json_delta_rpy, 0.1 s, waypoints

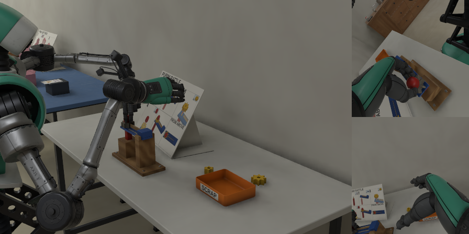R 477 -225 1130, 34 79 -51, 94 -25 24, 96, tips 15 -12 123, 21 106 124, 4 106 125, -13 107 122, -28 104 102. L 511 203 930, 0 2 -100, 18 98 2, 24, tips 14 -25 124, 24 -64 126, 6 -65 125, -10 -41 57, -21 -40 52. Base. Camera -16 -1459 1484, 38 87 -31, 91 -41 -2

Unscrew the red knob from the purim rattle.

{"right": {"position": {"x": -0.3, "y": 0.2, "z": 0.2}}, "left": {"position": {"x": 0.4, "y": -0.1, "z": 0.5}, "rotation": {"roll": -0.8, "pitch": -0.6, "yaw": 27.5}, "grip": 0.10, "thumb": {"thumb_x": 3.3, "thumb_y": -18.7, "thumb_z": -4.9}, "index": {"index_x": -1.9, "index_y": 10.9, "index_z": -3.0}, "middle": {"middle_x": -0.2, "middle_y": 6.8, "middle_z": -2.2}, "ring": {"ring_x": -0.1, "ring_y": -0.2, "ring_z": -0.6}, "little": {"little_x": 0.2, "little_y": -0.8, "little_z": -0.8}}, "base": {"forward": 0.4, "left": 0.2, "turn_left": 0.0}}
